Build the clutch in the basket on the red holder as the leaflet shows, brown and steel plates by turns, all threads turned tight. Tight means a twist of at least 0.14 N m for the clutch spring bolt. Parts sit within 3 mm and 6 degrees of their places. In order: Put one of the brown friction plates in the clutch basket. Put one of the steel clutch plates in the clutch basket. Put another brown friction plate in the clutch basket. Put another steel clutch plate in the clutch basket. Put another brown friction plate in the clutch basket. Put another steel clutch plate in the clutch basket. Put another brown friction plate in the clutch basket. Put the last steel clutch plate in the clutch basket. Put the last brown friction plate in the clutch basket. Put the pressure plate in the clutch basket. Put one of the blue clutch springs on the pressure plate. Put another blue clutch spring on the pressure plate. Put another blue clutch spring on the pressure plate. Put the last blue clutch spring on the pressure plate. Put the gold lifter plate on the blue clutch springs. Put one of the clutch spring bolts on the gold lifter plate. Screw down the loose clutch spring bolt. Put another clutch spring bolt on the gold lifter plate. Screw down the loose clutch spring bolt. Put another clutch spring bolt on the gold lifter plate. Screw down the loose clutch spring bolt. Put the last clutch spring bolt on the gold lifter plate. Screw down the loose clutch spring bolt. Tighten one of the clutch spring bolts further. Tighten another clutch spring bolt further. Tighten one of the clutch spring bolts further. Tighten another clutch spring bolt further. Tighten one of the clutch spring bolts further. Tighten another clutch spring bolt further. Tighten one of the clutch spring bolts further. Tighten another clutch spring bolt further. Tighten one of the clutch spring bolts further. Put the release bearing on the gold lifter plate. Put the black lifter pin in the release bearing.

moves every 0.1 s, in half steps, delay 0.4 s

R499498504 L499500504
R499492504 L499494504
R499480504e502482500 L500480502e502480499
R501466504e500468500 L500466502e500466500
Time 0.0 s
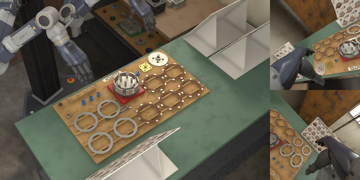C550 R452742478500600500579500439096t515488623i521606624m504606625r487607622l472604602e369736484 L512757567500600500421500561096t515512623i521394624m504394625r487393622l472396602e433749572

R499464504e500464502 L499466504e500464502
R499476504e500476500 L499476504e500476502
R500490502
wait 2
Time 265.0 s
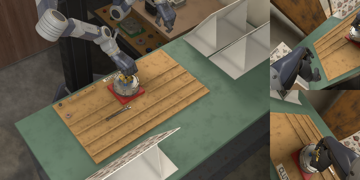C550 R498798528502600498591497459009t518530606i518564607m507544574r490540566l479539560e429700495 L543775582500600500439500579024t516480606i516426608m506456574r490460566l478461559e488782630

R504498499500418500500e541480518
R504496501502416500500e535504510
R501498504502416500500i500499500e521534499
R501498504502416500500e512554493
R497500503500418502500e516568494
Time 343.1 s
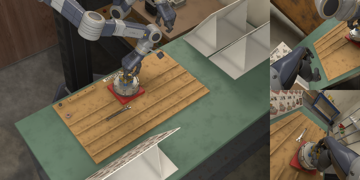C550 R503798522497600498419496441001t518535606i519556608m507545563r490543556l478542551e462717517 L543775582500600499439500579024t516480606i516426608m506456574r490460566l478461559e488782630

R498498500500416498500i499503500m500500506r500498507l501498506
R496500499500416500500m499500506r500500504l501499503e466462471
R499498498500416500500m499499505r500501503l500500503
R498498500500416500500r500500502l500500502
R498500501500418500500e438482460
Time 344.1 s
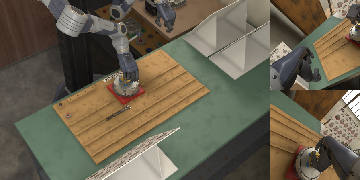C550 R504798521501600497548497412009t518530606i518564608m506544573r490541564l478540558e446701503 L543775582500600499439500579024t516480606i516426608m506456574r490460566l478461559e488782631

R504498501500416498500
R502498499502416500500
R503498497502418500500
R504496499500418498500e533484516
R506496501500416498500e521510505
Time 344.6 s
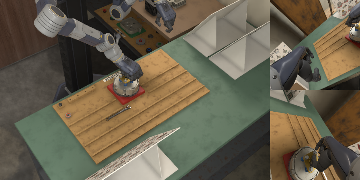C550 R504798521503600499598497482009t517530607i518564608m506544574r490540566l479539559e428695496 L543775582500600500439500579024t516480606i516426608m506456574r490460566l478461559e488782631

R504498501502416500500e513534497
R500500502502418500500e509560490
R499500504500416500500e512570493
R500498502500416500500e520574501
R500498502500416502500e536576511 Le504502493
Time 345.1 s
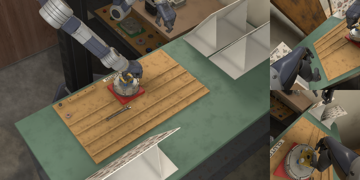C550 R505798521503600501581496559009t517530607i518564608m506544574r490540566l479539560e434688499 L543775582500600500439500579024t516480606i516426608m506456574r490460566l478461559e488782631

R497500503500416502500
R496500507500422502500
R500498508500452500500
hold
R498498501500498500500
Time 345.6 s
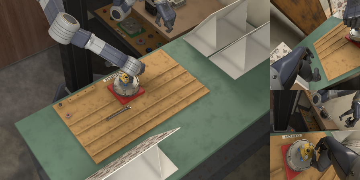C550 R505798521501600503513497599009t517530607i518564608m506544574r490540566l479539560e438706499 L543774582500600499439500579024t516480606i516426608m506456574r490460566l478461559e488783630

hold
Rt500504500i500495500
Rt500505500
Ri500494500
R500498502500502500500i500494500
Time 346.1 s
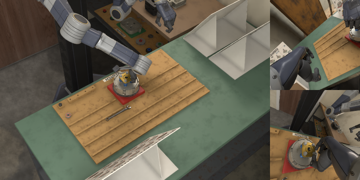C550 R504798522500600503484497599009t517530607i518564608m506544574r490540566l479539560e448710504 L543775582500600499439500579024t516480606i516426608m506456574r490460566l478461559e488783630

R500498502500504500500t500497499i501494499
R498498501500508500500i501494499
R498500500500514500500t500500499i500498498
R499500498500536500500t501505498i501496497m500500498r500500498l500501498
R499500496500558500500t501508497i502493495m500500497r500500497l501500497
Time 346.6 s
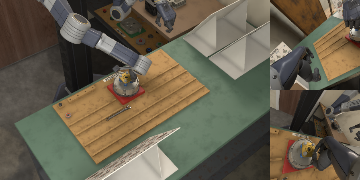C550 R505798522500600504485496599001t518534607i518557609m506543574r490540566l479539560e448710504 L543775582500600500439500579024t516480606i516426608m506456574r490460566l478461559e488783630

R497498497500568500500t501507497m500500497r500500497l501500497
R497498497500570500500t500507497i501491495m500500497r500500497l501501497
R497498497500570500500m500500497r500500497l501500498
R496500499500570498500t501507497m500500497r500500497l500500498
R496500499500570498500i502490494m500500497r500500497l500500498
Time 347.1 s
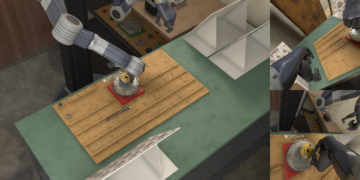C550 R505798522500600504518496598000t518535605i520555608m506544572r490540564l479539557e441709500 L543775582500600499439500579024t516480606i516426608m506456574r490460566l478461559e488783630

R496500499500570500500
R494500499500570500500m500500497r500501498l500501498
R494500501500570500500
R493500502500570500500m500500497r499501498l500501498
R495500505500570500500
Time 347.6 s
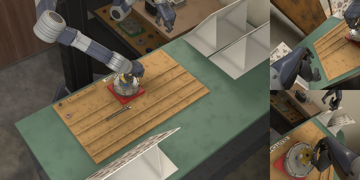C550 R505798521503600503570496571000t518535606i520555608m506544567r490540560l479540554e426701495 L543775582500600499439500579024t516480606i516426608m506456574r490460566l478461559e488783630

R495500503500566500500m500501499r500501499l500501499e558458532
R495500503500564500500e545478525
R495500503500566502500e535498517
R495500503500568502500r499502499e525518506
R495502503500568502500e515540495
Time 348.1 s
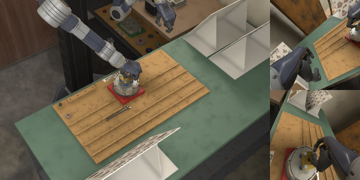C550 R505798520504600500600496506000t517535606i522555608m506544563r490541557l478541551e432687499 L543775582500600500439500579024t516480606i516426608m506456574r490460566l478461559e488783630

R495502503500568502500e505560487
R495502505500570502500
R495502505500570500500
R497502505500570500500t502507497e545536519
R497502505500570502500
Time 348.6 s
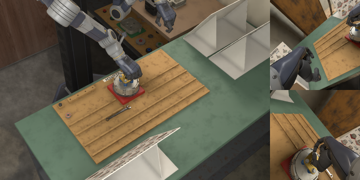C550 R504798520504600498587496451000t517535606i522554608m506545563r490543556l478542551e440688502 L543775582500600500439500579024t516480606i516426608m506456574r490460566l478461559e488782630

R497502505500570502500
R497502505502570500500e538532523
R499502506502568500500 Le503502497
R499502506500568500500
R499502506500570500500t503508497
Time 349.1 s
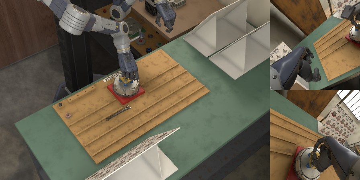C550 R503798520501600496532496405000t518535606i522554608m506545563r490543556l478542551e448700504 L543775582500600500439500579024t516480606i516426608m506456574r490460566l478461559e488782630

R499502504500570500500e527530525
R501502504500568500500
R501502504500568500500
R501502502500570500500
R500502502500568500500e516524520
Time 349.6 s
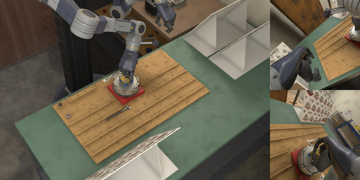C550 R503798521499600497473497404000t518535606i522554608m506545563r490543556l478542551e456710510 L543775582500600500439500579024t516480606i516426608m506456574r490460566l478461559e488782630

R500502502500546500500
hold
hold
Rt503506497
R500502500500496498500t501503499i499496498
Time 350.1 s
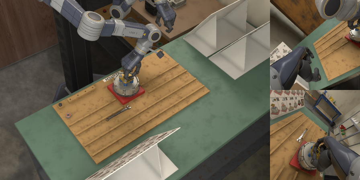C550 R503798522497600498417496444000t518535606i522554608m506545563r490543556l478542551e461717516 L543775582500600499439500579024t516480606i516426608m506456574r490460566l478461559e488782631

R500502500500488498500t500499500i500501500
R500500500500476500500t500498500i501502500
R500500500500452500500t500496500i501504500
R500500500500428500500t500495500i501504500e488474483
R498500501500416500500i499507500m500499504r500498504l500499503
R496498499500416500500t500499501i497506500m500500506r500499503e475460474
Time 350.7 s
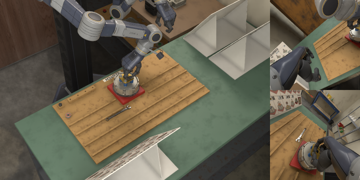C550 R503798522497600498417496444000t518535606i522555608m506545563r490543556l478542551e461718516 L543775582500600500439500579024t516480606i516426608m506456574r490460566l478461559e488782631

R496498499500416498500m500500506r500498507l501498506
R498498500500416500500i497501499m500500506r500500504l500499503e466460471
R498498500500416500500t499500500m500499505r500500504l500500503
R498500500500418500500i498500500r500500502l500500502
R498500500500418500500i499500500r500500502e436482460
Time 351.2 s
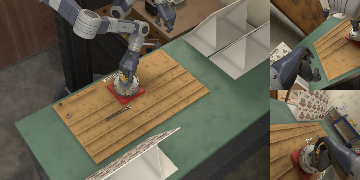C550 R503798521499600497469496405009t518529606i521563608m506544567r490542559l478541553e457710511 L543775582500600499439500579024t516480606i516426608m506456574r490460566l478461559e488783630

R499498498500416498500m500500501l501500501e420494456
R499500498502416499500r500499501l501500501e419492462
R498500500502416499500e415498467
R500498500500416498500r500499501
R502498499500418498500l500499501
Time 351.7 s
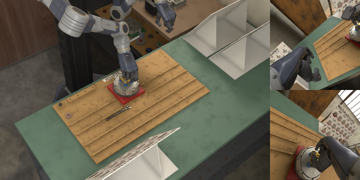C550 R504798521501600497547497412009t517530607i518564608m506543574r490541564l478540558e445702502 L543775582500600499439500579024t516480606i516426608m506456574r490460566l478461559e488783630

R502498499500418498500
R504498499500416498500
R504498499500416498500
R504496499502418499500e544470523
R507496498502418500500t500501500e531504509
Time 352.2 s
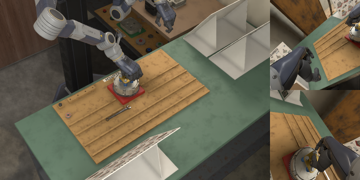C550 R504798521503600499596497474009t517530607i518564608m506543574r490540566l479539559e427697495 L543775582500600500439500579024t516480606i516426608m506456574r490460566l478461559e488782630

R504498501500416500500e519532498
R500500502500416500500e508552492
R500500502500416500500e514568493
R500498502500416502500e521578499
R499498504500418502500e533576508
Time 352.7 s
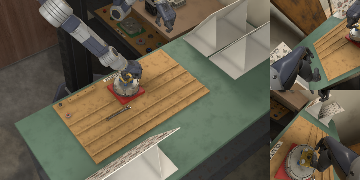C550 R505798521503600502585496552009t517530607i518564608m506543574r490540566l478539560e434688500 L543775582500600500439500579024t516480606i516426608m506456574r490460566l478461559e488782630

R499500504500418502500
R499500506500422500500
R501498506502452500500
R499498504500484502500
hold
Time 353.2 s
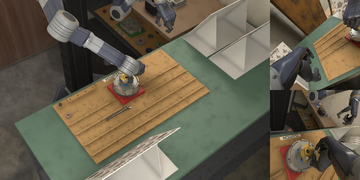C550 R505798521501600503522497598008t518531607i518564608m506543574r490540566l478539560e439705499 L543775582500600500439500579024t516480606i516426608m506456574r490460566l478461559e488782630

R498498501500500500500
hold
hold
Rt500504500i500496500
R500500502i500495500
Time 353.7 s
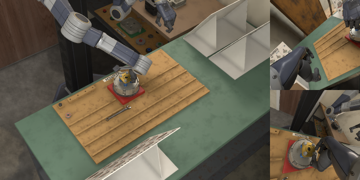C550 R504798522499600503484497599008t518531607i518564608m506543574r490540566l478539560e448710504 L543775582500600499439500579024t516480606i516426608m506456574r490460566l478461559e488782630

R500500502500502498500t500504500
R498498501500504498500i501495500
R498498501500508500500t500497500i501495500
R498498501500516500500i501495500
R498500500500536500500i500495500
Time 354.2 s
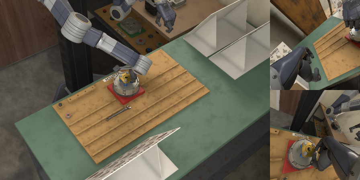C550 R505798522499600504484496599004t518533607i518561608m506543574r490540566l478539560e449710505 L543775582500600500439500579024t516480606i516426608m506456574r490460566l478461559e488782630

R499500498500558500500t500500499i500499499
R497498497500568500500t500504498i500497498m500500499r500500499l501501499
R497498495498570500500t501506498i501496497m500500497r500500497l501500497
R499500496498570500500t500506498i501494497l501500497
R499500498500570498500i501493496m500500497r500500497
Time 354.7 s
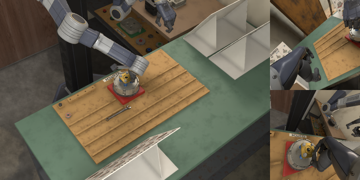C550 R505798522500600504495496600003t518532607i519555608m506543574r490540566l478539560e444709502 L543775582500600499439500579024t516480606i516426608m506456574r490460566l478461559e488782630

R497500497500570498500t500506498i501492496m500500497r500500497l500500497
R497500497500568500500t501506497i502492495m500500497
R497500497500568500500t501507497i502491495m500500497r500500497l501501498
R496500499500570500500t501507496i502490494m500500497r500501497l501501498
R496500501500570500500
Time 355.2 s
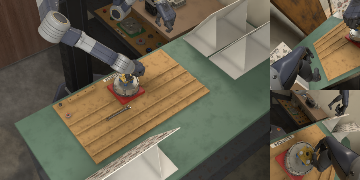C550 R505798521502600503561497579000t518534606i518556608m506543571r490540563l479539557e429702495 L543775582500600499439500579024t516480606i516426608m506456574r490460566l478461559e488782630

R496500501500568500500m500500497r500501498l500501498
R498500501500568500500e556460532
R498500501500570500500e551478529
R498500501498570501500m500501498r500501499l500501499e540498520
R498500501498568501500e527518507
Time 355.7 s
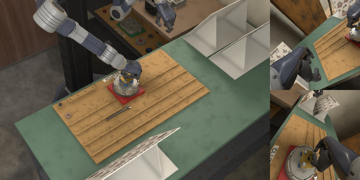C550 R505798521504600501597496525000t518534606i518556609m506543566r490540559l479540553e429690498 L543775582500600500439500579024t516480606i516426608m506456574r490460566l478461559e488782630

R496500501500568500500e515540495
R496500501500568500500m500501500r499501499e505558487
R495500503500568502500
R495500503500568502500
R495500503500568500500e541532518
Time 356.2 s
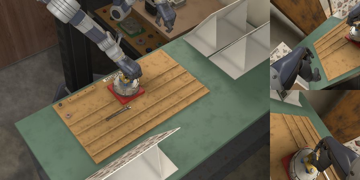C550 R504798521504600498591496459001t518534606i518556609m506544563r490542557l478542551e440686503 L543775582500600499439500579024t516480606i516426608m506456574r490460566l478461559e488782630

R497500503500568500500
R497500503500568500500e538534521
R497500503500568500500
R497500503500570500500e533534524
R499500504500570500500
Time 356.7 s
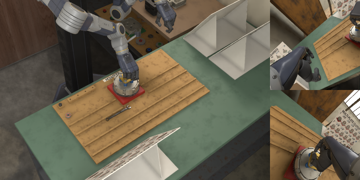C550 R504798520502600497547496412001t518535606i518556609m506545563r490542556l478542551e447698504 L543775582500600500439500579024t516480606i516426608m506456574r490460566l478461559e488782630

R499500504500568500500e525530523
R499500504500568498500 Le503500497
R499500504500568498500
R499500504500568500500e520526521
R499500504500568500500
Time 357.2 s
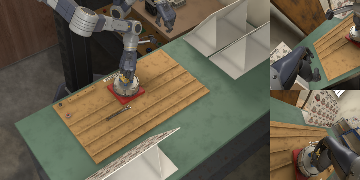C550 R503798521499600497482496402001t519535606i518556609m506545563r490542556l478542551e456708510 L543775582500600500439500579024t516480606i516426608m506456574r490460566l478461559e488782630

R500500502500562500500
R500500502500538500500
Rt499506497
hold
hold
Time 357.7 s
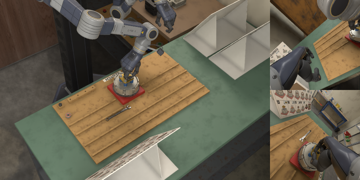C550 R503798521497600498425496434001t519535606i519556609m506545563r490542556l478542551e461715516 L543775582500600500439500579024t516480606i516426608m506456574r490460566l478461559e488782630

Rt499503499i501495497
R500500502498496500500t501500500i500499500
R500500502498488500500t500498500i500502500
R500500502500478498500t500496501i499503500
R498500500500452498500t500495501i500504500e493476488
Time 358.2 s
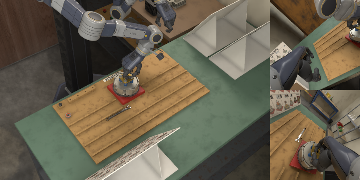C550 R503798522496600499415496447001t519535606i519556609m506545563r490542556l478542551e462718517 L543775582500600500439500579024t516480606i516426608m506456574r490460566l478461559e488782630

R499498498500428500500t499496500i499507500m500499503r500499502l500499501
R499498498500418500500t499499500i499506499m500499507r501497503l500499503
R496498499500416500500i499503499m500498507r500499506l500499503e477464476
R496498499498416500500i500500499m500500506r500500504l501499506
R496498499498416500500i500499500m500500504r500500503e469460474
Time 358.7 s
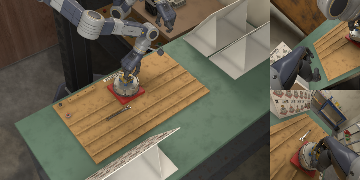C550 R504798522498600498434497425008t519530607i518560609m506545563r490542556l478542551e461715515 L543775582500600499439500579024t516480606i516426608m506456574r490460566l478461559e488783630

R498500500500416500500m500500503r500500502l501499504
R498500500500416500500m500500502r500500502
R498498500500418500500r500500502e438482460
R499498498502418499500r500500502e417500453
R499500498502416499500r500500502e406512455
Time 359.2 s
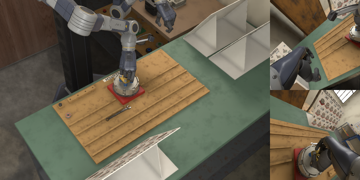C550 R504798521500600496509496400009t518530607i518564608m506543572r490540563l479540558e454705509 L543775582500600499439500579024t516480606i516426608m506456574r490460566l478461559e488782631

R499500498500416498500t499500500
R500498498500418498500e446470485
R502498499500418498500e472450497
R502498499500416498500
R502498499500416498500
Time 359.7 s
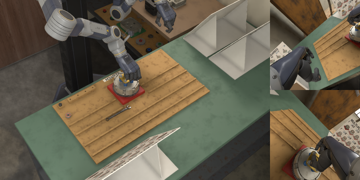C550 R504798521502600498578497438009t518530606i518564608m506543574r490540566l479539559e436702498 L543775582500600499439500579024t516480606i516426608m506456574r490460566l478461559e488782630

R502498499502418499500
R502498499502418500500
R504496501500416500500e530502511
R505496503500416498500e515534497
R501498502502418500500e511558490
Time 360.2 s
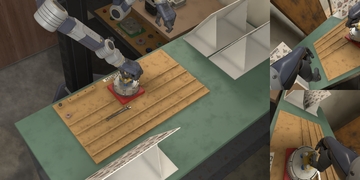C550 R504799521503600500599497514009t517530606i518564608m506543574r490540566l479539559e429690497 L543775582500600500439500579024t516480606i516426608m506456574r490460566l478461559e488782631

R500500502502416500500e514568493
R498500501500416500500e523574499
R499498504500416502500e533578508
R499500504500416502500
R497500505500424502500
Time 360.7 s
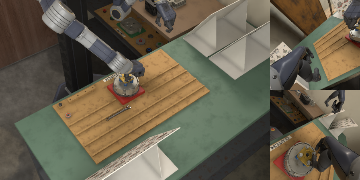C550 R505798521503600503558496581009t517530606i518564608m506543574r490540566l479539559e435693499 L543775582500600500439500579024t516480606i516426608m506456574r490460566l478461559e488782630

R499498506500452500500
hold
R497498503
hold
Rt500504500i500496500
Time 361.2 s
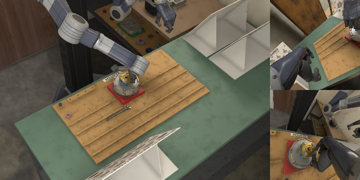C550 R505798522500600504487496599009t517530606i518564608m506543574r490540566l479539559e446709503 L543775582500600500439500579024t516480606i516426608m506456574r490460566l478461559e488782630

Rt500505500i500495500
Ri501495500
R500498502500502500500i501494500
R498498501500504500500t500497500i501495500
R498500501500508500500i500495500
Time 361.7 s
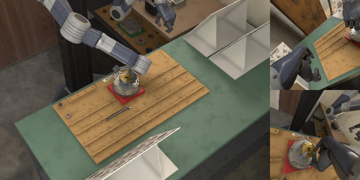C550 R505798522500600504484496599006t517532606i518562608m506543574r490540566l479539559e448710504 L543775582500600500439500579024t516480606i516426608m506456574r490460566l478461559e488782630

R498500500500514500500t500499500i500499499
R499500498500536500500t501504498i501497497m500500499r500500499l500500499
R499498498500558500500t501506498i501495497m500500497r500500497l500500498
R499498498500568500500t501505498i501494497l500500497
R497498497500570500500t501506498i501492496m500500497r500500497
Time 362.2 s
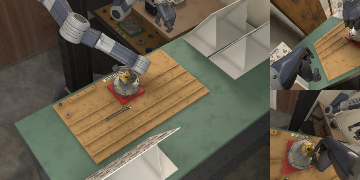C550 R505798522500600504489496599002t517532606i519555609m506543574r490540566l479539559e447710504 L543775582500600499439500579024t516480606i516426608m506456574r490460566l478461559e488782630

R497500497500570500500t500507497m500500497r500500497l501501498
R497500497500570500500i502491495m500500497r500500497l501501498
R496500499498570500500t501508496i502490494m500500497r500500497l500501498
R496500499498570500500m500500497r500500497l500500498
R496500499500570498500m500500497l500500498
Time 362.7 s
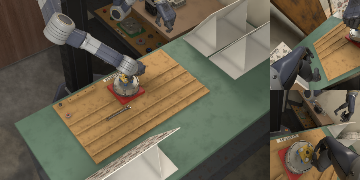C550 R505798521501600503544497590000t518535606i519556608m506544570r490540562l479539556e434705497 L543775582500600500439500579024t516480606i516426608m506456574r490460566l478461559e488782630

R496500499500570498500
R496500501500570500500m500501498r500501498l500501498
R496500501500568500500
R497498503500562500500
R497498503500558500500m500501499r499502499l500501499e543478525
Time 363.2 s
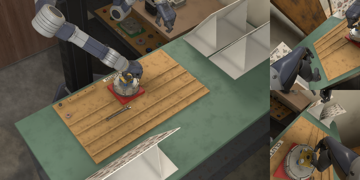C550 R505798521503600502590496543000t518535606i519556608m507544565r490540558l479540553e426695495 L543775582500600500439500579024t516480606i516426608m506456574r490460566l478461559e488782630

R497500503500560500500e530500513
R495500503500564500500e521516505
R495500503500568500500e514534495
R495500503500568502500e505554487
R495500503500568502500e514560493
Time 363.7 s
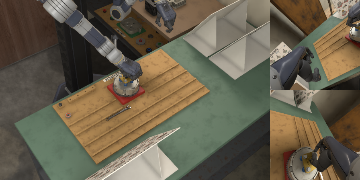C550 R505798520504600500599496489001t518534606i519555609m507545563r490541556l478541551e437684502 L543775582500600500439500579024t516480606i516426608m506456574r490460566l478461559e488782630

R495500505500570502500
R497500505500570500500
R499500506500568500500e542534520
R499500506500568500500
R499500506500570500500e540530524
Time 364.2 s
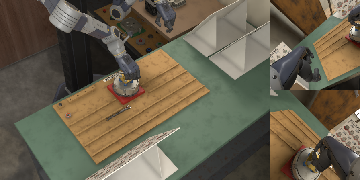C550 R504798520503600497569496427000t518535606i519555608m507546563r490542556l478542551e441694501 L543775582500600500439500579024t516480606i516426608m506456574r490460566l478461559e488782631

R499500506502570500500
R501500506500568500500t499507497i502490494e533532524
R501500504500568500500
R501500504500568500500
R501500504500570500500e525530525
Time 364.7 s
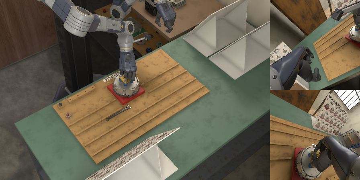C550 R503798520501600496516496401000t518535606i519555608m507546563r490542556l478542551e451704507 L543775582500600500439500579024t516480606i516426608m506456574r490460566l478461559e488782631

R501500504500570498500
R501500504500568498500
R501500502500568500500e514526520
R501500502500554500500
hold
